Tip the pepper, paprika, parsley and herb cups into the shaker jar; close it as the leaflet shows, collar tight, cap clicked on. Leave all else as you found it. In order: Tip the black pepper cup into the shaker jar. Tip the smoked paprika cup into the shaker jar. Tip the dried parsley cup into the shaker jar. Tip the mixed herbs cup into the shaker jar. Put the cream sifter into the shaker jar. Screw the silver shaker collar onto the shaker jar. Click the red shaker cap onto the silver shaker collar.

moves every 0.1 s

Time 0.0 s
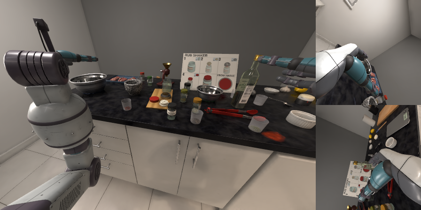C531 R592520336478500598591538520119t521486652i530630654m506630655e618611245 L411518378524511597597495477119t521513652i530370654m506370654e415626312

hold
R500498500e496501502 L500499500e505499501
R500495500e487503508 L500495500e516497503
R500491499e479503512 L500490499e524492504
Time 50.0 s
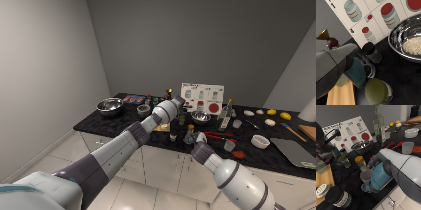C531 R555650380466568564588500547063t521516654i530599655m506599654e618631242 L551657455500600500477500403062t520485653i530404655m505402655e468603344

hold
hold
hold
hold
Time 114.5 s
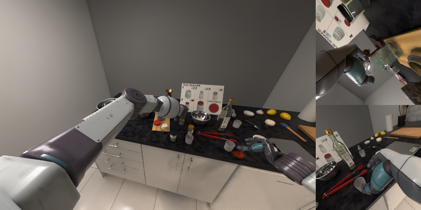C531 R629636353466568565588500547073t521511653i530605655m506604655e651596195 L520627472424503565436479426046t522476654i530410655m506409655e466563357

L500498501
hold
hold
hold
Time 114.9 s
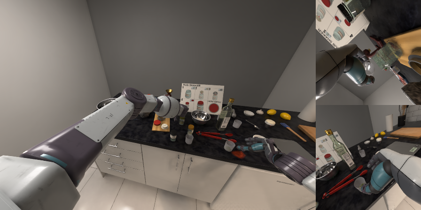C531 R629636353466568565589500547073t521511653i530605655m506604655e651596195 L520627472424503565436479426046t522476654i530410655m506409655e466563357

L499498500500498496500
L498498501501496492500
L496496503501494484500
L495496503501492478500
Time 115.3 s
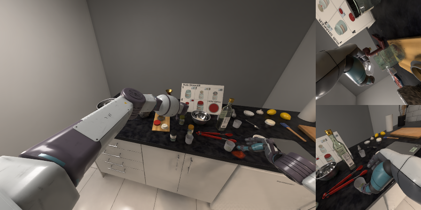C531 R629636353466568565589500547073t521511653i530605655m506604655e651596195 L518626473421516559439490421046t522476654i530410655m506409655e465563357

L492494504502489473500
L491496503502488470500e487497503
L489496503502488469500e482496503
L488495503502488469500e477497503
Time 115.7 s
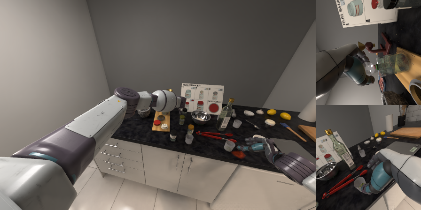C531 R629636353466568565589500547073t521511653i530605655m506604655e651596194 L515625473426550546456516412046t522476654i530410655m506409655e459562358

L487495503501488469500
L487498501501488469500
L486496501502487468500
L485496500502487468500e466501500
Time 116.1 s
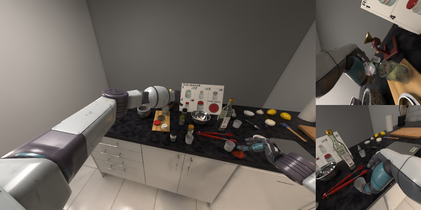C531 R629636353466568565588500547073t521511653i530605655m506604655e651596194 L511625473446576536480530407046t522476654i530410655m506409655e447563359

L484497496502488470500
L482499490502489471500
L477502479501489472500
L471505469501490474500e437509489
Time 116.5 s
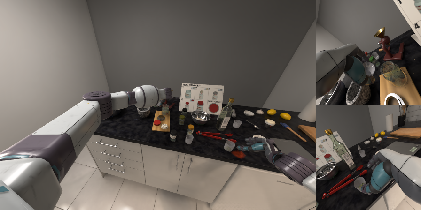C531 R629636353466568565588500547073t521511653i530605655m506604655e651596194 L503626467482594531515533407046t522476654i530410655m506409655e427565357

L466508458501491476500e431509483
L463510450501491478500e428511477
L462512447500491478500e430512472
L463513446500492478500e433510468
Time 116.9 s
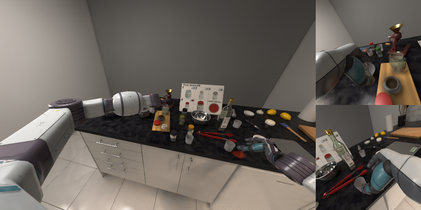C531 R629636353466568565588500547073t521511653i530605655m506604655e652596194 L491629449507595531535527410046t522476654i530410655m506409655e397570348

L463512447500492479500e436507464
L463514447500492479500e440505461
L463515447500492478500e443503458
L465515448500492479500e448499457
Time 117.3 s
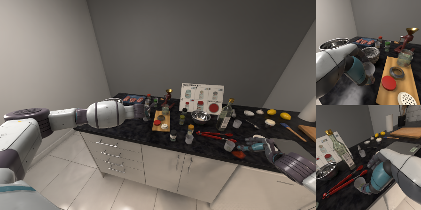C531 R629636353466568565588500547073t521511653i530605655m506604655e651596194 L474634424536586536554512417046t522476654i530410655m506409655e370572332

L470521455499493483500e459499463
L477526466500495486500e471500471
L486532479499497491500
L493530491
